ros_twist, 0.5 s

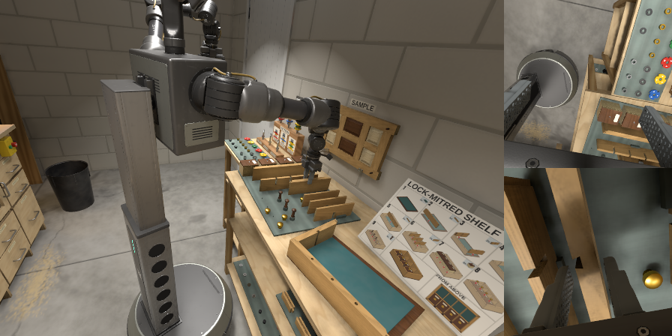R 612 -221 943, 0 0 -100, -36 -93 0, 33. L 423 403 1372, 0 0 -100, 94 -33 0, 110. Base. Camera -287 -786 1519, 59 66 -47, 77 -64 8

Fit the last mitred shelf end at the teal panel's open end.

right_twist: {linear: {x: 0.000, y: -0.001, z: -0.017}, angular: {x: 0.00, y: 0.00, z: 0.00}}
right_gripper: {position: 0.033}
left_twist: {linear: {x: 0.000, y: 0.000, z: 0.000}, angular: {x: 0.00, y: 0.00, z: 0.00}}
left_gripper: {position: 0.110}
cmd_vel: {linear: {x: 0.000, y: 0.000}, angular: {z: 0.000}}
